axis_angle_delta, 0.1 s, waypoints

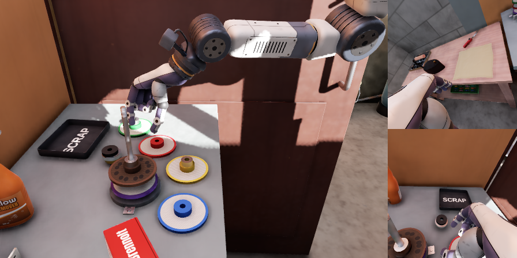R 474 -454 99, 38 18 -91, 43 -90 1, 28, tips 14 17 124, 15 77 125, 7 43 74, -10 40 66, -21 39 59. L 466 208 216, 0 0 -100, -100 0 0, 96, tips 15 12 123, 21 -106 124, 4 -106 125, -13 -107 122, -28 -104 102. Base. Camera 663 61 410, -45 -73 -52, -85 53 -1

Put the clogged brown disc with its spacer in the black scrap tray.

right position: 1.9 4.6 -0.1; rotation: 0.06 -0.04 1.00 7.0; gripper: 2.8; thumb: 0.0 0.1 0.0; index: 0.0 0.1 0.0; middle: 0.0 0.0 0.0; ring: 0.0 0.0 0.0; little: 0.0 0.0 0.0
left position: 0.0 0.0 0.0
base: 0.0 0.0 0.0
